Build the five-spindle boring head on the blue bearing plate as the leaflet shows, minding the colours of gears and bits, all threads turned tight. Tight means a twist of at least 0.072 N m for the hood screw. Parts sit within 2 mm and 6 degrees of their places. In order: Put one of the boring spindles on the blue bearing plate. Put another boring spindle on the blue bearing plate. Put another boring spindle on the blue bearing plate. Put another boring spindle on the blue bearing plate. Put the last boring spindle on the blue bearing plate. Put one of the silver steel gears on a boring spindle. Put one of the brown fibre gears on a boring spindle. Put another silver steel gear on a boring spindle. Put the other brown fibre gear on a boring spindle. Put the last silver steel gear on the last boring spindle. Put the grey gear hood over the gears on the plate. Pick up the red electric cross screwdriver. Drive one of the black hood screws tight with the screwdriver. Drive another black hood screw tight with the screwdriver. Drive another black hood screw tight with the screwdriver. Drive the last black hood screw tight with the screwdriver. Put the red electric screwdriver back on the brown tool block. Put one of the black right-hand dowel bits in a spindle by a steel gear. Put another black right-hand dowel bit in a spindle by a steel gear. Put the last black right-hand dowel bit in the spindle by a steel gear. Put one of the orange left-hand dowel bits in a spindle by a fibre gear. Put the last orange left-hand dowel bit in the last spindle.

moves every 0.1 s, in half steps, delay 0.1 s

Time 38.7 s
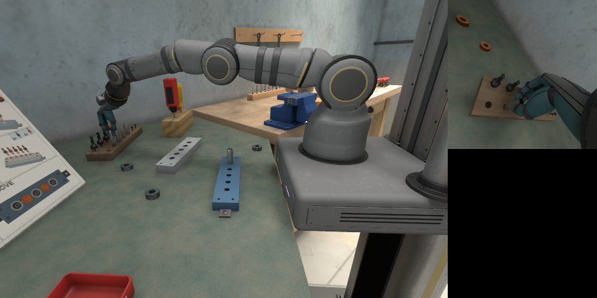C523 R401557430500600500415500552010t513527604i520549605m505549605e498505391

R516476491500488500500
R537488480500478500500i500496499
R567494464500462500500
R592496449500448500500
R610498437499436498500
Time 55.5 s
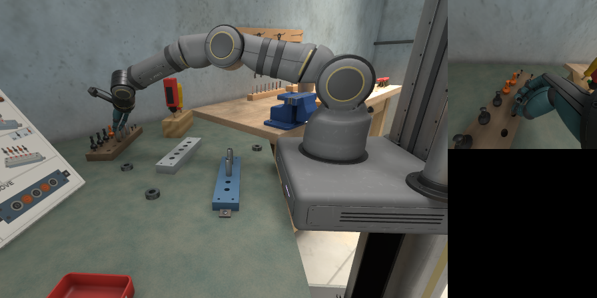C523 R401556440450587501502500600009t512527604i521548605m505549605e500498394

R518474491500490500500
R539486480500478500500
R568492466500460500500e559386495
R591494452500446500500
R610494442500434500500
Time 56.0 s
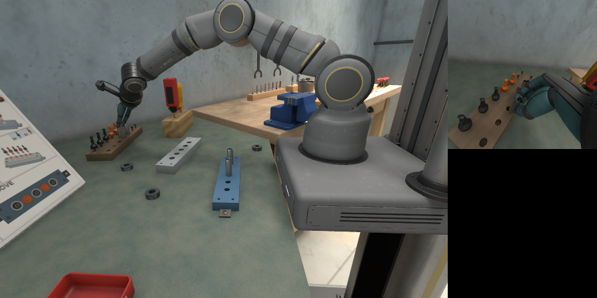C523 R407552437450587495490500600009t512527604i521548605m505549605e506485394

R622494435499428498500
R629494430497424499500
R628494428499422498500e599434509
R627496426499422498500e593448510
R629500425499422498500
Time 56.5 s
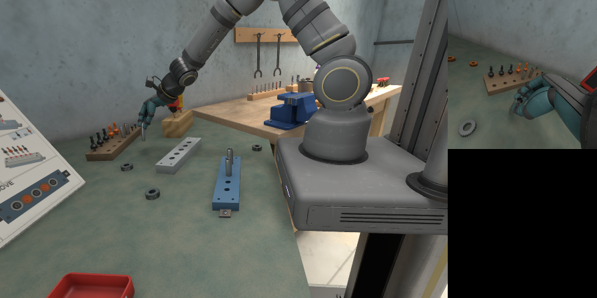C523 R435550421461587469436499577009t512527604i521548605m505549605e526463391

R629500423497420497500
R627498424497420497500
R625496425499420498500
R624496428499422498500
R623494426499420498500
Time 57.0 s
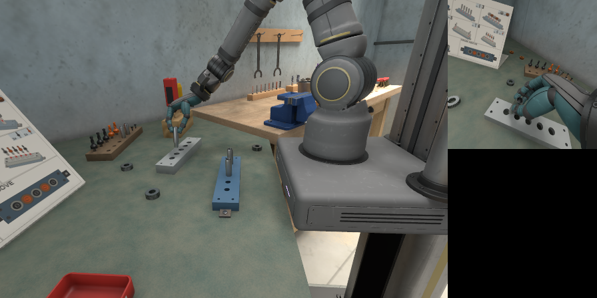C523 R464549403486587453404499528009t512527604i521548605m505549605e541456389

R622494428499420498500
R616496431497422499500
R605502435497426499500
R585516448499440498500
R563530463499458498500
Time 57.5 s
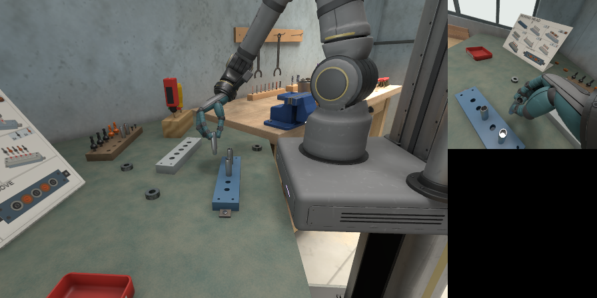C523 R491549387514587452404500472009t512527604i521548605m505549605e548453384

R537536480499476498500
R518532491
hold
R500508500
hold
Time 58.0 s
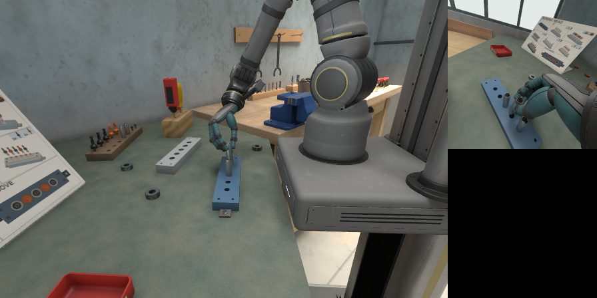C523 R498555383521586454409500458009t512527604i521548605m505549605e546454386

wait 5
R498500501
R496500502
hold
hold
hold
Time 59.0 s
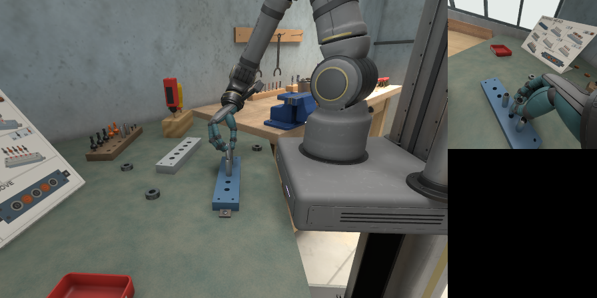C523 R498555383521586455409500458009t512527604i521548605m505549605e546454387

R501502502508500503500
R503502503516500507500
R506504498521500509500
R504504494521500509500
R501506493
R498508496508500503500
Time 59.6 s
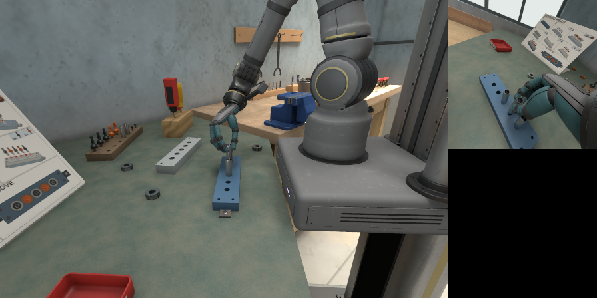C523 R499556383517592464409501458009t512527604i521548605m505549605e549453383

R497508497
R495508498
R497508499
R498508501
R498508501
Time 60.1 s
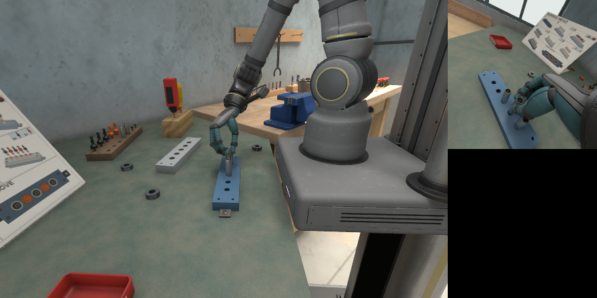C523 R498558383516593467409501458009t512527604i521548605m505549605e549453382

R498506501t503507499i498494499m501497499
hold
R501502502
hold
hold
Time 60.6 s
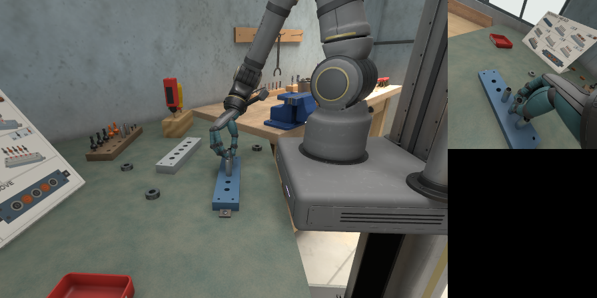C523 R498560383516593467409501458009t514527605i520548606m506549605e548453383

hold
R498502501m500498500
R499508498t501508498
R499512498
R499512498
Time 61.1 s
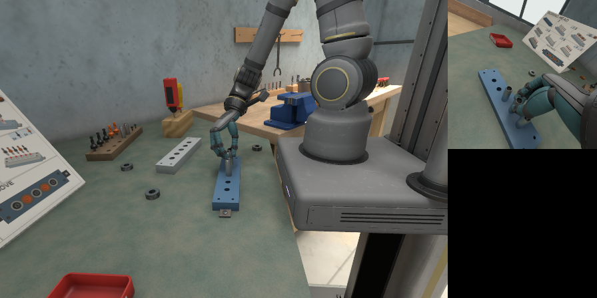C523 R498561383516593467409501458009t514527605i520548606m506549606e547453384

hold
hold
hold
Rt500504499i500497499m500499499
Rt501500500i500499500m500499500
Rt500499500i500501500m500501500
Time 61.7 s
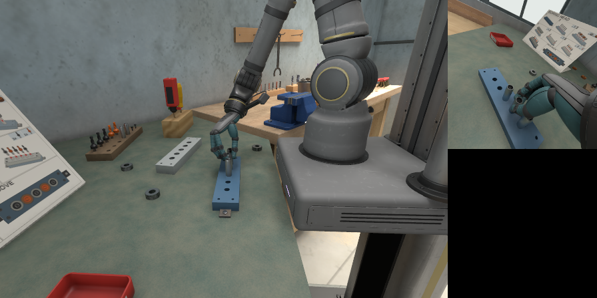C523 R498562382516593467409501458009t513527605i520548606m506549605e546453385

Rt500498500i499502500m500502500
Rt500498500i499502500m500503500
Rt500497500i499503500m500504500
Rt500493500i500510499m500508500
Rm500508500
Rt499497499
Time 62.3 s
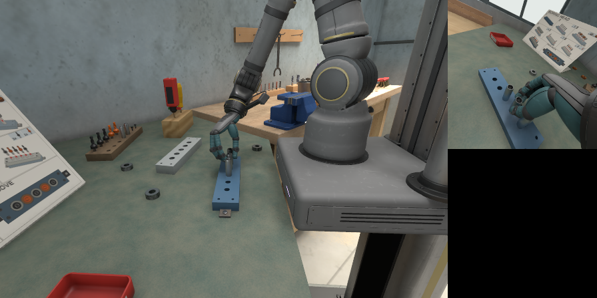C523 R498562382516593467409501458019t513522605i519553606m506554605e546453385

hold
hold
Ri500499500m499500500
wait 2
R498490501
R497476503
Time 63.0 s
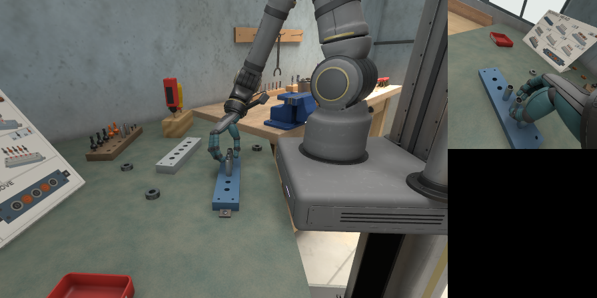C523 R498562382516593467409501458028t513519604i520559605m505560606e546453385

R485454511502500499500
R470442521505500502500
R439444540516498508500
R411458558528498515500
R390474573536498520500
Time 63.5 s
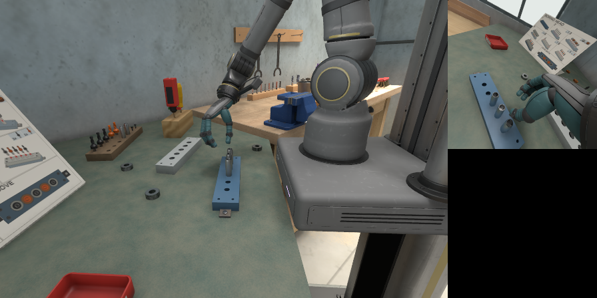C523 R492552387513595473409501458028t513519604i520559605m505560606e550452380

R381486579539498521500
R377492581539498521500
R377494581539498521500
R377494581539498521500
R377494581539498521500
